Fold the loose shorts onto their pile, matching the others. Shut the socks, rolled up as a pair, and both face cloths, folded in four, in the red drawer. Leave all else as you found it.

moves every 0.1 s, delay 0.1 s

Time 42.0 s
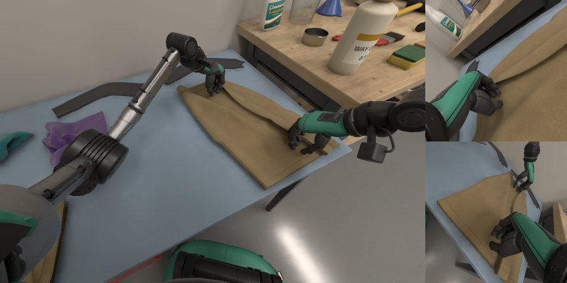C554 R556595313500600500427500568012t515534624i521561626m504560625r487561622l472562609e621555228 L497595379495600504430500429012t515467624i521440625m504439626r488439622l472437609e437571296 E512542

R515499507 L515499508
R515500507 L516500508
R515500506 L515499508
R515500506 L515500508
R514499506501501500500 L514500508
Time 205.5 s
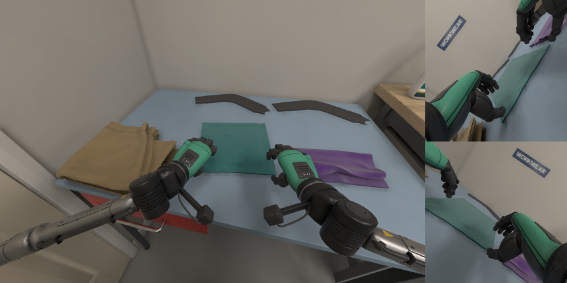C542 R539590323490584554496445584045t514517625i521577625m504577625r487577622l473579609e620562233 L491590331509583555447550432045t515483624i521423625m504423626r488423621l472421609e395576263 E508530

R502472508490500502500e502483516 L501472505490500503500
R502476509490500502500 L501476506490500502500
R502483510490500502500 L502484507490499501500
R502491511491500500500 L502492509490496500500
R502496513491499499500 L502496511490493500500
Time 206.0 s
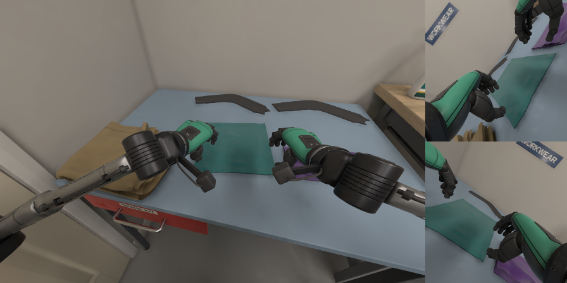C542 R540579327488591539497461592045t514517625i521577625m504577625r487577622l473579609e619557241 L492579334505592540446536424045t515483624i521423625m504423626r488423621l472421609e400573273 E508530

R502499515491499499500 L502498513491491499500
R503499518491500499500 L502499515491490498500
R503499520491500499500 L502500517491491498500
R503499522491500498500 L501499520491491499500
R503499524492499498500 L501499522491491499500e518495516
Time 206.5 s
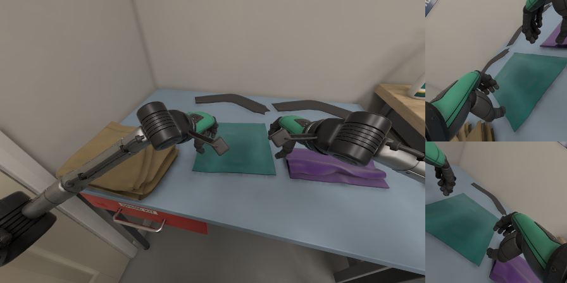C542 R541579335489597524495476597045t514517625i521577625m504577625r487577622l473579609e615556250 L493579341503597524459523412045t515483624i521423625m504423626r488423621l472421609e410573280 E508530

R503499526492499498500 L501499524491490498500
R503499528492500499500 L502500526491491498500
R503499529491500499500 L502500528491491498500
R503499531491500499500 L501499529491491499500
R504499530492500499500 L501499528491491499500
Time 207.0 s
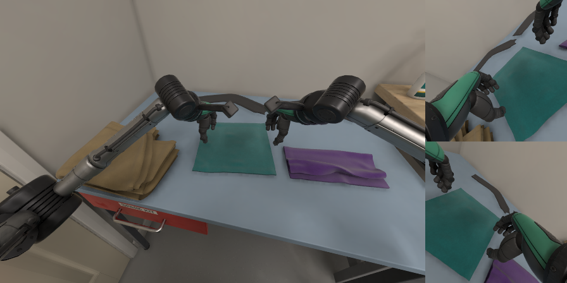C542 R543579348492599508494491599045t514517625i521577625m504577625r487577622l473579609e606555262 L493579353503600508475509404045t515483624i521423625m504423626r488423621l472421609e420570288 E508530

R502499520496500499500e488493515 L501499518
R501499508 L501500507498498499500
L500499500
R500499498500500500500
hold
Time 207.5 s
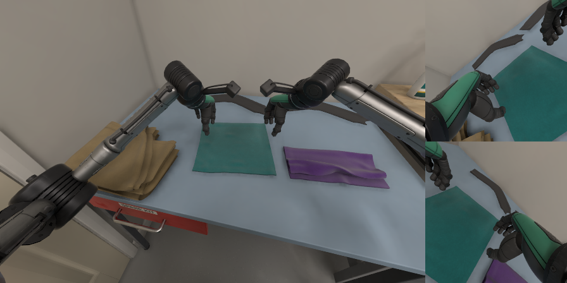C542 R543579355493600503494497600045t514517625i521577625m504577625r487577622l473579609e603553266 L494579359504600502481502402045t515483624i521423625m504423626r488423621l472421609e424569290 E508530

hold
hold
R498508503500501500500 L496508505
R495517507500502500500 L492516511500499500500
R494523508500502500500 L490522513
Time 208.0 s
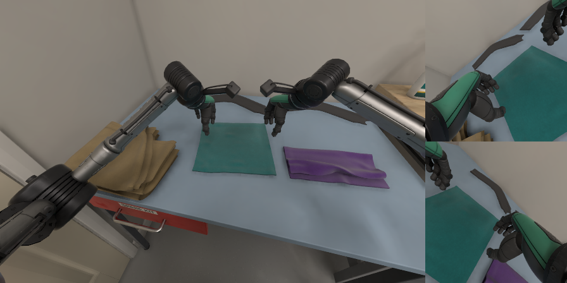C542 R543581356493600502494498600045t514517625i521577625m504577625r487577622l473579609e602554267 L493581360504600502481503402045t515483624i521423625m504423626r488423621l472421609e423570290 E508530

R495523507501502500500 L492522511501499500500
R497523504501502500500 L495523506501499501500
R498523502 L498522503
R500524501500501500500 L499523501500499500500
R500523500500501500500 L499523500
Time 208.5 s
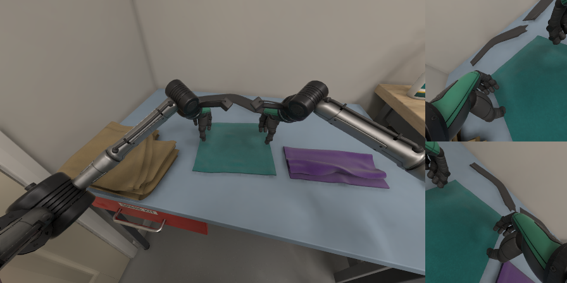C542 R541593358493600503497497600045t514517625i521577625m504577625r487577622l473579609e600559267 L490592364503600502483503402045t515483624i521423625m504423626r488423621l472421609e422573287 E508530

R500515499 L500515500
L500506500
R500500500
hold
hold
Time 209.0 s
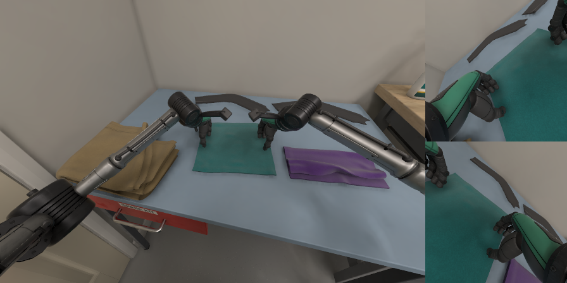C542 R541598358493600503498497600045t514517625i521577625m504577625r487577622l473579609e599561266 L490598365503600502483503401045t515483624i521423625m504423626r488423621l472421609e422575286 E508530

R500500500
R500502499 L500501500
R500503499 L500503499
R500503500 L500504499
R500503500 L500503500
R499503500 L500503500
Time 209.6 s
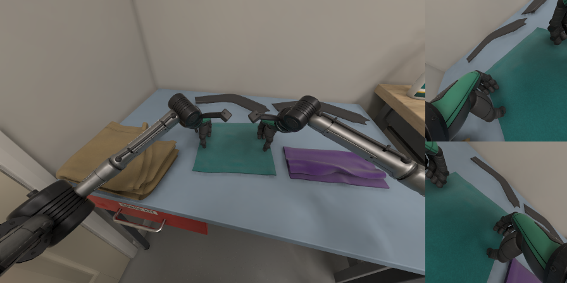C542 R541599358493600503498497600045t514517625i521577625m504577625r487577622l473579609e599561266 L490599364504600502483503401045t515483624i521423625m504423626r488423621l472421609e422575285 E508530

R499504500 L500503500
R500503500 L500503500
R500503500 L500503500
R500504500 L500504500
Rt501499499 L500504500
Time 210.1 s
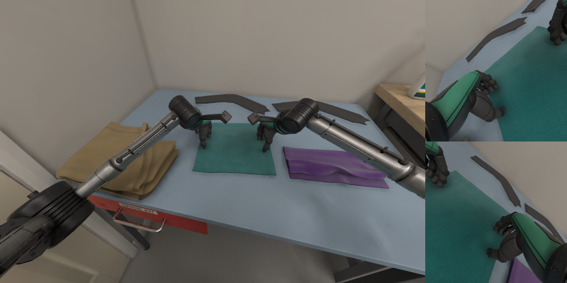C542 R541601358493600503498497600045t514517625i521577625m504577625r487577622l473579609e599562266 L490600365504600503483503401045t515483624i521423625m504423625r488423621l472421609e422576285 E508530

R500504500
Lm500499500
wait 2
Rt501504501i500495500m500495500r500495500l500496500 Lt500495500i500505500m500505500r500505500l500506500
hold
R500504500i500495500m500495500r500495500l500496500 Li500505500l500506500
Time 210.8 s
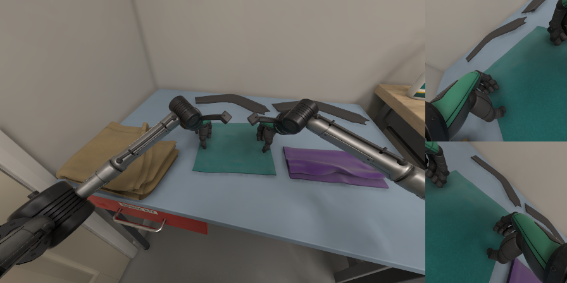C542 R541601358493600503498497600041t515518624i521573625m504574625r487574622l472576609e599562266 L490600365504600502483503401040t515481624i521426625m504426625r488426621l472425609e422576285 E508530

Rt500505500i500495500m500495500r500495500l500496500 Lt500496500i500505500m500505500r500505500l500506500
Rt500505500i500495500m500495500r500495500l500496500 Li500505500l500505500
R500504501i500495500m500495500r500495500l500496500 Lt500496500i500505500m500504500r500504500l500505500
Rt500505500i500495500m500495500r500495500l500495500 L500504501i500505500m500504500r500504500l500505500
Rt500506500i500495500m500495500r500495500l500495500 Lt500496500i500505500m500504500r500504500l500505500
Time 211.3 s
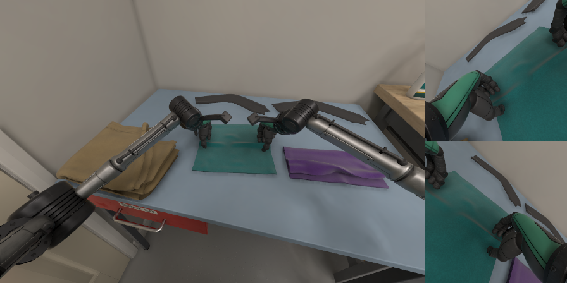C542 R541601358493600503498497600030t515521625i521567626m504567625r487567622l472571609e599562266 L490600365504600502483503401031t514478624i521433626m504432625r488432621l472433609e422576285 E508530

Rt500506500i500494500m500495500r500495500l500495500 Lt501496500i500505500m500504500r500504500l500505500
Rt500506500i500494500m500495500r500495500l500494500 Lt501495501i500506500m500504501r500504500l500505500
Rt500507500i500494500m500496501r500495500l500494500 Lt501495500i500506500m500504501r500504500l500504500
Rt500507500i500494500m500496501r500495500l500494500 Lt500495500i500506500m500504500r500504500l500505500
Rt500507500i500494500m500495500r500494500l500494500 Lt500493500i500506500m500505500r500504500l500505500
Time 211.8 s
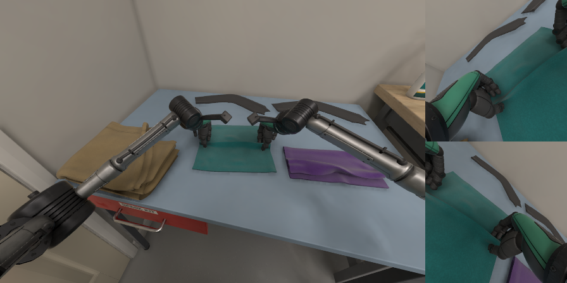C542 R541601359493600503498497600015t515529625i521558626m504560626r487559622l472562609e599562266 L490600365504600503483503401019t515473625i521441626m504438625r488438621l472440609e422576286 E508530

Rt500507500i500494500m500494500r500494500l500494500 Lt500494500i500506500m500505500r500504500l501505500
Rt500507499i500493499m500494499r500494500l500494500 L500504500t500494500i500507500r500505500l501505500
Rt500508499i500493499m500495500r500494500l500494500 Lt500493499i500507499m500505500r500505500l500505500
Rt500504499i500493499m500494500r500494500l501494500 Lt500493500i500508498m500505500r500505500l500504500
Rt500506498i500498499m500499499l501495500 Lt500493500m500505500r500505500l500504500
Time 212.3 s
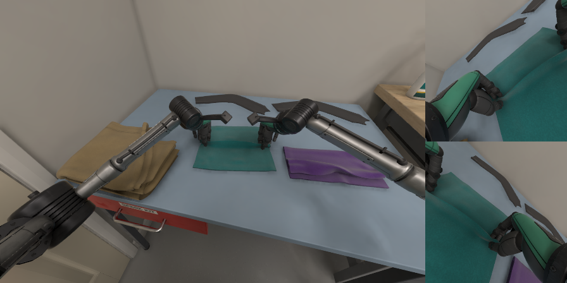C542 R541600359493600503498497600005t516532626i521551626m504554626r487550622l472552610e599562266 L490600365504600503483503401007t514467625i522448626m504444626r488445621l472448609e422576285 E508530

Rt501522493i499489496m500494497 Lt501498499m500506499r500505500
R500504500t504538483i498481491m501491495 L499504501m500506499r500505500l500502500
Rt506546474i497475487m501487494 Li499503499m500506499r500505500
Rm501488494 Lt500496499m500504499
R501504500i498475487 Lt502479493i498509496m501504497
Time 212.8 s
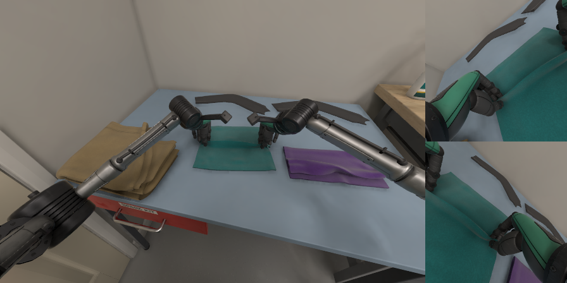C542 R541601358493600503498497600001t516536625i521551626m505552625r487548622l473549610e599562266 L490600365504600503483503401005t515469625i521449626m503450626r487453622l472451609e422576285 E508530

Rt505544474 Lt504464485i498518492m501507495
Ri497474486 L500504500t507454475i497524487m501511493
Li498525487
R500505501t506544474 Lt507456475i498526486m502511494
L499504500t507456475m503511495
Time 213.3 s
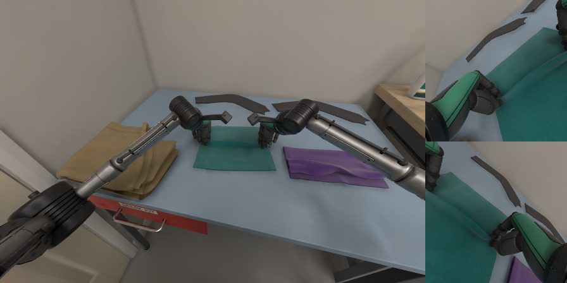C542 R541601358493600503498497600001t516536625i521551626m505553625r487548622l473549610e599562266 L490600365504600503483503401000t514464624i521449626m502450624r488453622l472451609e422576285 E508530

R500504500 Li497527486
Lm502512494
L500505501
R500505500
Lt507456474
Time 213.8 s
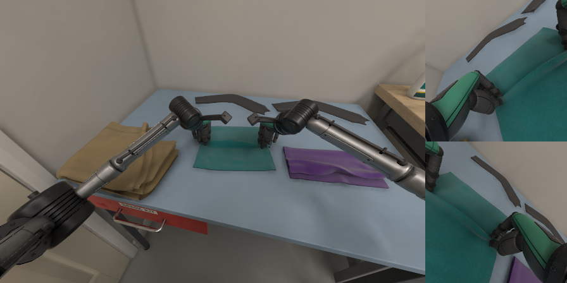C542 R541601359493600503498497600001t516536625i521551626m505553625r487548622l473549610e599562266 L490600365504600503483503401000t514464624i521449626m502451624r488453622l472451609e422576285 E508530

L500504501
hold
hold
L499504500
hold
R500504500
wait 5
R500496500501500500500 L500497500501500500500
R500488500502500500500 L500490500502500500500
R500481500504500499500m500487493 L499484501503500500500
R500478500504500499500 L500480500504500499500
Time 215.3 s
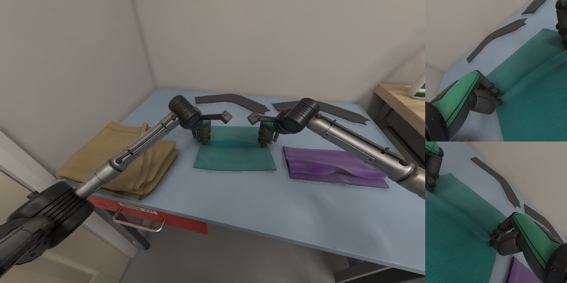C542 R541598358493600505498495600001t516536625i521551626m504553625r487547622l473549610e600561265 L490598364504600504483505402000t515463624i521449626m502451624r488453622l472451609e421575285 E508530

R500479501505500499500 L500479501505500499500
R500479503505500500500t505544474 L501479503506500499500
R501480505505500499500 L500480506505500500500
R501480507505500499500 L501481507505500499500i496528485
R501481509506500499500m503489494 L501480509505500499500
